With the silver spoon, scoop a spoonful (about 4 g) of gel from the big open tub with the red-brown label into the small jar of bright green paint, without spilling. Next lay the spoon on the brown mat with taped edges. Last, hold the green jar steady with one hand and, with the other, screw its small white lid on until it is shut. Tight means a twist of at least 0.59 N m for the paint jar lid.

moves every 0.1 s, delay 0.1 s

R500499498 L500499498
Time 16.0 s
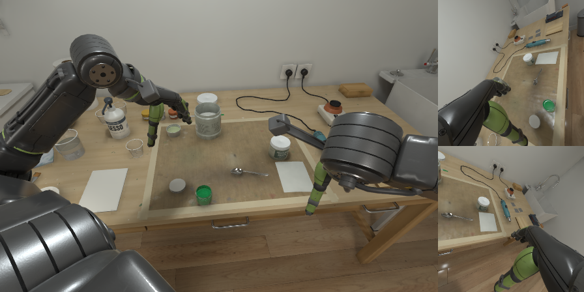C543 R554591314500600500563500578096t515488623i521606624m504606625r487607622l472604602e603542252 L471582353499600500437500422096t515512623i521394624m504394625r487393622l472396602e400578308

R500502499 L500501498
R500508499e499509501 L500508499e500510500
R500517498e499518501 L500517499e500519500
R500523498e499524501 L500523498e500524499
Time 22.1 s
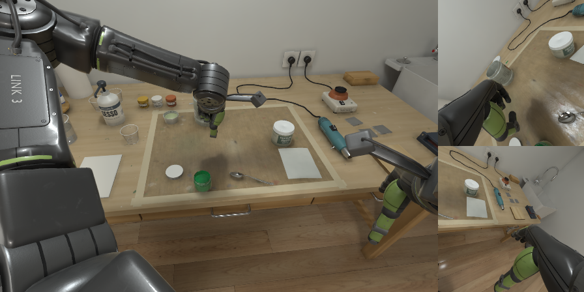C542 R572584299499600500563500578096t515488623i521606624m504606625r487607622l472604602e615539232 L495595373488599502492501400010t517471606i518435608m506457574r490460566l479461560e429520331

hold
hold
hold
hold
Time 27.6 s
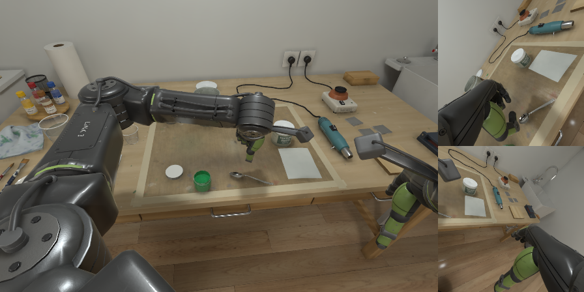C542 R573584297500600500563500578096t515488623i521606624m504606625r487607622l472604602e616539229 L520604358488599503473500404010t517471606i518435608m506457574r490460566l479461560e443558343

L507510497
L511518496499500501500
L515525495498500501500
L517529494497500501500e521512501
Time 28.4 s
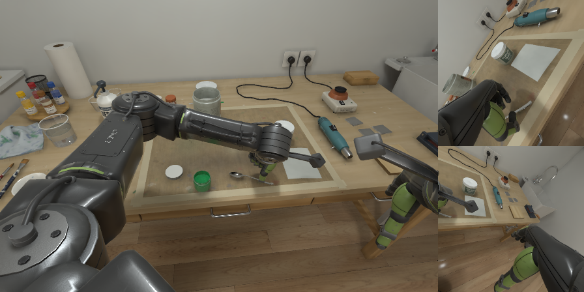C542 R573584297500600500563500578096t515488623i521606624m504606625r487607622l472604602e616539229 L532626355487599497474493404010t517471606i518435608m506457574r490460566l479461560e457567344

L505519498
L502514499
L500510499
L499506499
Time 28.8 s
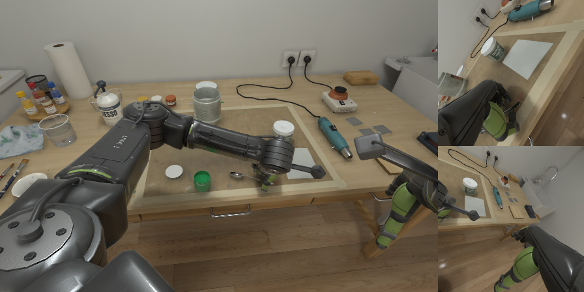C542 R572584297500600500563500578096t515488623i521606624m504606625r487607622l472604602e616539229 L534633355487599497474493404010t517471606i518436607m506457574r490460566l479461560e459571343

L499504498
hold
hold
Lt500495500i500503501
hold
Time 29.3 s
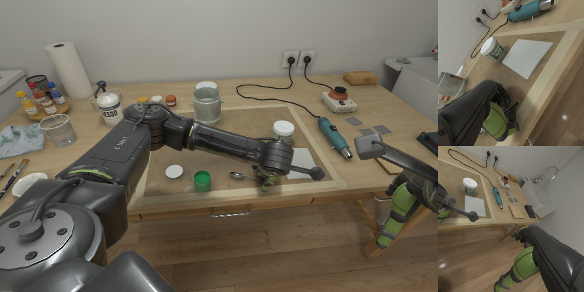C542 R573584298500600500563500578096t515488623i521606624m504606625r487607622l472604602e616539229 L534633355487599497475494403009t517471606i518436606m506457574r490460566l479461560e459571343

Li500503502
Lt500498500i500503502
Lt500498500i500503502
Lt500498500i500503502
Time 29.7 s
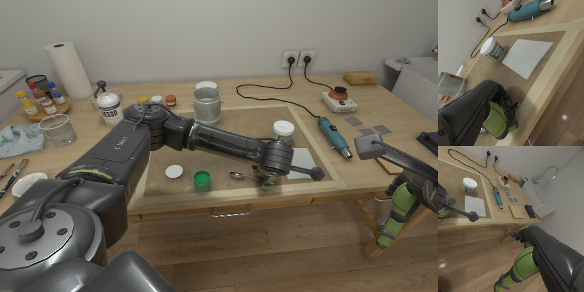C542 R573584297500600500563500578096t515488623i521606624m504606625r487607622l472604602e616539229 L534633355487599497474494403001t517466606i519443606m506457574r490460566l479461560e459571343

Lt500497500i500503502
Lt500501500i499498502
Lt501499498i500499500m500500498r500500498l500500498
Lm500500497r500500497
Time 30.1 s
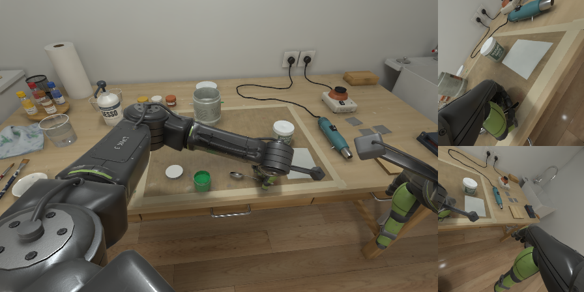C542 R573584297500600500563500578096t515488623i521606624m504606625r487607622l472604602e616539229 L534633355487599497474494404000t517465607i519445606m506457574r490460566l479461560e459571343

Lt500498499i500501501m500500497l501500497
Lm500500497r500500497
Ll500499498
Lm500499498r500499498
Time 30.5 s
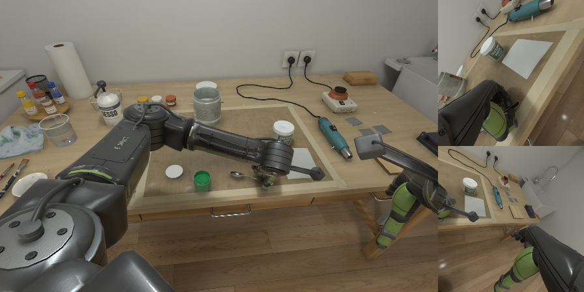C542 R573584297500600500563500578096t515488623i521606624m504606625r487607622l472604602e616539229 L534633355487599497474494404000t517465606i519446606m506457570r490460563l479461557e459571343

Ll500499499
L499501498
L499500498
L498499499499501501500
L498497500500504500500
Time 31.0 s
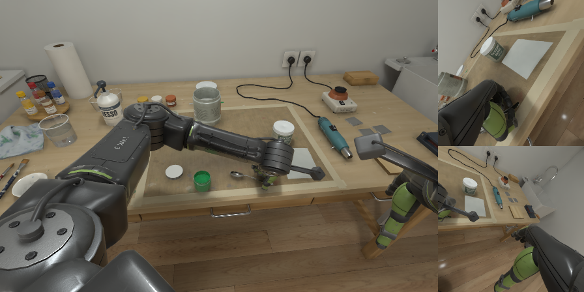C542 R573584298500600500563500578096t515488623i521606624m504606625r487607622l472604602e616539229 L534633355486599497474493404000t517465606i519446607m506456569r490459561l479459555e459571343

L497495502501508500500
L496495504501512500500i500502499
L495497506501516499500t500498500
L494498507501518499500
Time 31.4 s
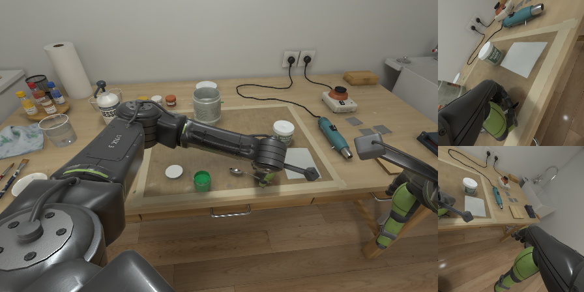C542 R572584297500600500563500578096t515488623i521606624m504606625r487607622l472604602e616539229 L532632357487599500457495410000t517463606i519447607m506456569r490459561l479459555e453569343

L494498507501518499500i500501500
L495498507502518499500t500499499e481491499
L495498507502518498500t500496500i500502501m500501506r500501505l500501504
L495498506501518498500t500496501
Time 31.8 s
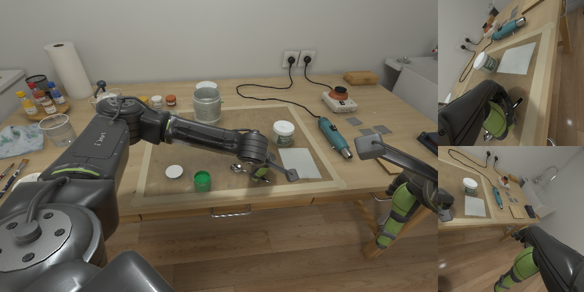C542 R573584297500600500563500578096t515488623i521606624m504606625r487607622l472604602e616539229 L530632361489599506434497425000t517461605i519448607m506456570r491459562l479460556e444566343

L495499506501518499500l500501503
L495499507501518499500t501500500
L494499507501518499500t501498498i501503498m500499498r500500498l500500499
L494499507501518498500m500500497r500500497l500500497
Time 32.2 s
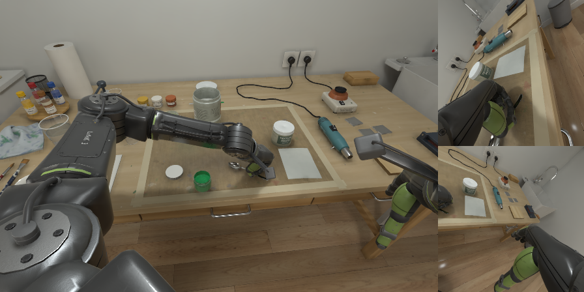C542 R573584297500600500563500578096t515488623i521606624m504606625r487607622l472604602e616539229 L528632364492599509418499443000t518460606i519448608m507457574r491460566l479461559e439565342

L495499507501518498500t500498499m500500497
L495499507500518499500m500500497r499500497l501499498
L495499506500518499500l501499498
L497499504501511499500m500500498r500499498
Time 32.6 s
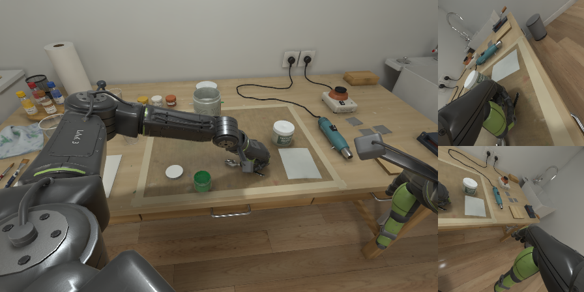C542 R573584297500600500563500578096t515488623i521606624m504606625r487607622l472604602e616539229 L526632367497599511405501468000t517460606i520448607m507457570r490460562l479460556e434563340

Lr500499499l500500499
Lm500500499
L500498499
L500496499
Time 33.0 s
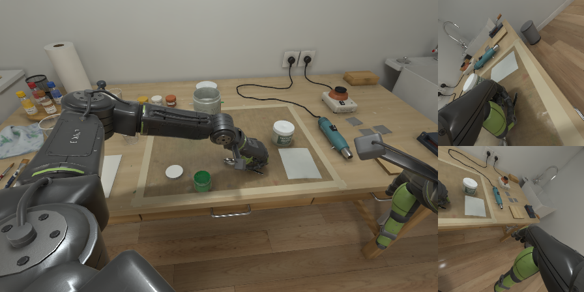C542 R573584297500600500563500578096t515488623i521606624m504606625r487607622l472604602e616539229 L526632368499599512403502474000t517460606i520448607m507457568r490459561l478460555e433562340

L500493499
L500487498499500500500
L500481497498499500500
L500477494496498499500
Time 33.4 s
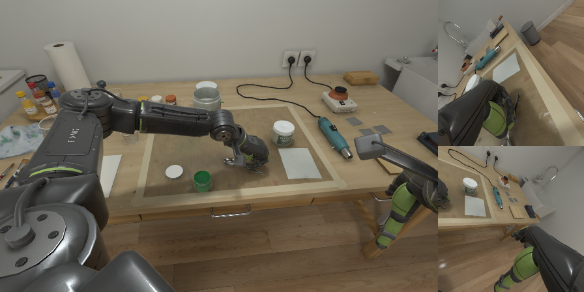C542 R573584297500600500563500578096t515488623i521606624m504606625r487607622l472604602e616539229 L526627368499599511404502473000t517460606i520448607m507456568r490459561l478460555e432561340

L499476490494497499500
L499479490493497499500
L499485491494498500500t500499499i500502499
L499492494497499500500
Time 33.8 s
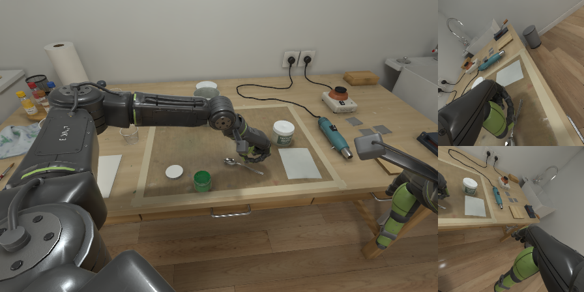C542 R573584297500600500563500578096t515488623i521606624m504606625r487607622l472604602e616539229 L525619364500600501405500470000t517460606i520448607m507456568r490459561l478460555e430558339

L500496498499499500500
hold
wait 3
Lt501498499i500500501
Lt514492501i498487508m499501508r500500502
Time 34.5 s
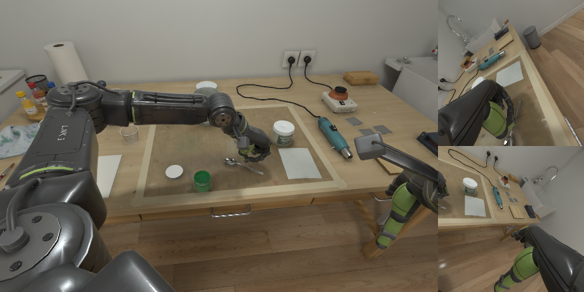C542 R573584297500600500563500578096t515488623i521606624m504606625r487607622l472604602e616539229 L525618363500600500405500469000t517460606i519448608m507457568r490459561l478460555e430558339

Lt534479498i497457513m498489539r500501523l501502508
Lt542465487i501425498m496444556r496473554l497494534
Lt530456475i507427482m498400529r492420548l487458548
Lt507456469i509455477m500405492r493403514l479424525
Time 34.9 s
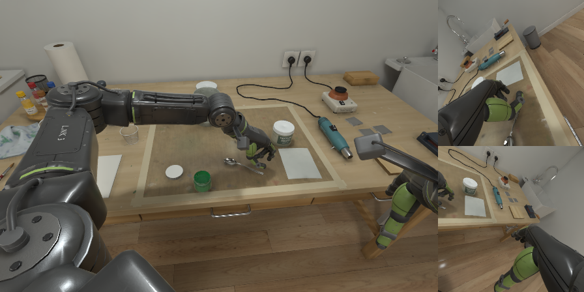C542 R573584297500600500563500578096t515488623i521606624m504606625r487607622l472604602e616539229 L525618363500600500405500469024t563426596i519373612m503401627r486430617l475452592e430558339

Lt494470479i507484486r497430485l485427494
Lt496488490i503500500m501489492l493466487
Lt497502503i497515513m500513510r500493494l499491493
Lt496518512i491543525m499558520r501529515l501511508
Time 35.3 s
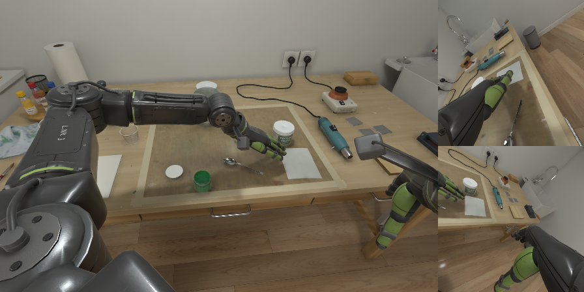C542 R573584297500600500563500578096t515488623i521606624m504606625r487607622l472604602e616539229 L525618363500600500405500469024t560399576i525365606m504355610r483360603l459384591e430558339

Lt485532513i492572522m501593492r505579508l509548511
Lt474542505i496570509m502583457r507593469l517573486
Lt470540494i500543499r505562451l515559461
Lt478526493i500515497m501510476r502519460l513525463
